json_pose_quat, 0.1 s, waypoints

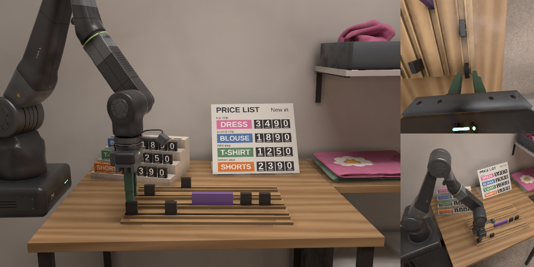R 419 -207 871, 0 0 -100, -6 -100 0, 24. Base. Camera 572 -1167 1225, 2 98 -20, 100 -3 -1
{"arm": {"position": [0.419, -0.207, 0.871], "rotation": [0.000, 1.000, -0.028, 0.001], "gripper": 0.024}, "base": [0.000, 0.000, 0.000]}

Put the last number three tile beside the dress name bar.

{"arm": {"position": [0.417, -0.206, 0.852]}, "base": [0.000, 0.000, -0.001]}
